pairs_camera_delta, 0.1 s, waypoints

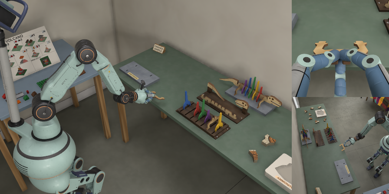R 39 -10 1945, 70 -4 71, 41 84 -35, 2, tips 0 -9 146, 6 2 146, -11 6 147. Base. Camera 1282, -5 -77 -64

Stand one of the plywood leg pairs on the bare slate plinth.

position x=-1 y=-6 z=-4 rotation rx=-5.2 ry=+0.1 rz=-1.2 grip=-2 thumb thumb_x=+0 thumb_y=+7 thumb_z=-4 index index_x=-9 index_y=-3 index_z=-5 middle middle_x=+12 middle_y=-7 middle_z=-7 | base forward=+0 left=+0 turn_left=+0.0
